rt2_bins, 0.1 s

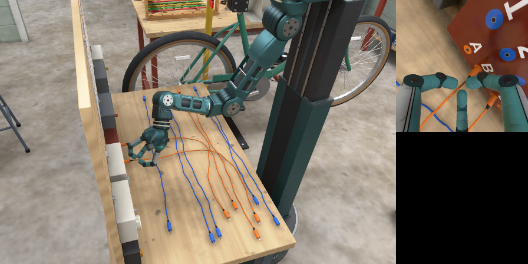R 626 29 64, 63 -6 -77, 28 -91 30, 16, tips 0 -17 136, 14 8 137, -14 8 137. Base. Camera 796 858 938, -33 -67 -66, -91 41 5

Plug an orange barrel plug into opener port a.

0 117 137 128 136 132 124 227 128 128 128 128 128 128 128 128 128 128 128 128
